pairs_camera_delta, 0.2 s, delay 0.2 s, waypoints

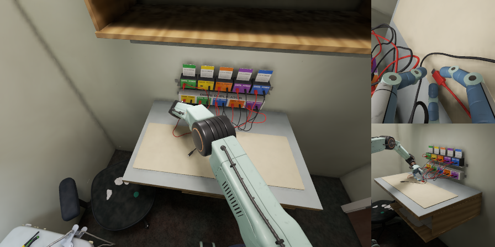R 155 42 872, 77 44 47, -64 48 60, 27, tips 0 -21 147, 19 11 147, -19 11 147. Base. Head 8 50. Camera 1555, 0 -64 -77

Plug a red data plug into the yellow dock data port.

position x=+1 y=+2 z=+6 rotation rx=+0.2 ry=+0.0 rz=-0.1 grip=+1 index index_x=+0 index_y=+0 index_z=+0 middle middle_x=-1 middle_y=+0 middle_z=+0 | base forward=+0 left=+0 turn_left=+0.0
